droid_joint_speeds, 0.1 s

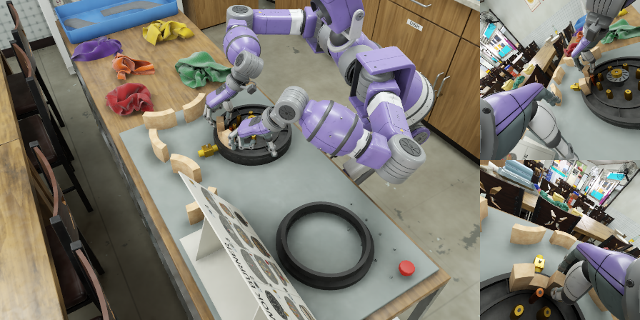R joints 133 15 -89 103 59 -91 95, 549 56 95, 1 6 -100, 99 -12 1, 23, tips 15 27 124, 21 65 125, 5 65 125, -10 43 56. L joints 125 78 -66 115 97 -74 5, 489 277 168, 0 0 -100, -83 56 0, 96, tips 15 12 123, 24 -104 125, 6 -106 125, -10 -40 66. Torso joints 258. Base. Camera 679 1052 967, -13 -68 -73, -97 23 -4

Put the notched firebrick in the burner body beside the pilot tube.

[0.01, 0.00, 0.02, -0.01, 0.02, -0.01, -0.02, 0.74, 0.000, 0.000, 0.000, -0.003, 0.012, 0.001, 0.002, 0.012, 0.001, 0.000, 0.000, 0.000, -0.02, -0.26, -0.03, -0.08, -0.26, 0.04, 0.28, 0.10, 0.000, -0.047, 0.001, 0.000, 0.049, 0.001, 0.000, 0.048, 0.000, 0.000, 0.000, 0.000, 0.000, 0.000, 0.000, 0.00]
